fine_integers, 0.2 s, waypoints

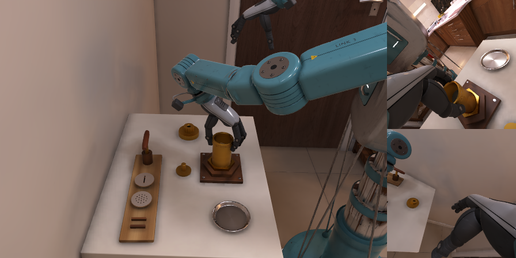R 467 -67 290, 0 0 -100, 100 0 0, 96, tips 15 -13 123, 21 106 124, 4 106 125. L 443 201 97, -1 -1 -100, 99 14 -1, 48, tips 17 -14 124, 24 -76 125, 6 -76 126. Base. Camera 208 888 657, 35 -74 -58, -90 -44 1
46749,-6687,28988,22210,22212,-11,9600,1494,-1253,12283,2122,10561,12426,404,10631,12533,44308,20080,9672,20587,23709,-188,4770,1708,-1371,12447,2443,-7645,12529,620,-7637,12565,0,0,0

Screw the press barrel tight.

46772,-6701,28974,22212,22215,-12,9600,1500,-1198,12309,2123,10560,12426,403,10630,12534,44303,20093,9656,20273,23975,-187,4911,1710,-1333,12435,2441,-7694,12512,623,-7695,12541,-9,17,-1
